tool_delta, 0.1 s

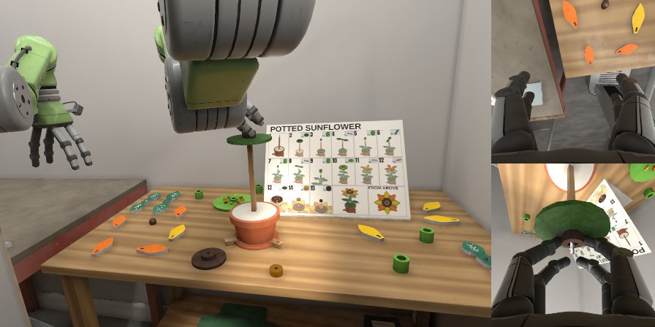R 10 99 718, 61 77 20, -29 -1 96, 28, tips 18 -22 147, 18 22 146, -18 12 144, -18 -12 144. L -481 155 721, 0 100 0, 92 0 -39, 126, tips 18 74 147, 18 -74 147, -18 -74 147, -18 74 147. Base. Camera 402, -2 26 97, 100 7 0

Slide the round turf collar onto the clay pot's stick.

R504500505500500500485t500507498i500490497m500501500r500499500 L500500500 B500500500
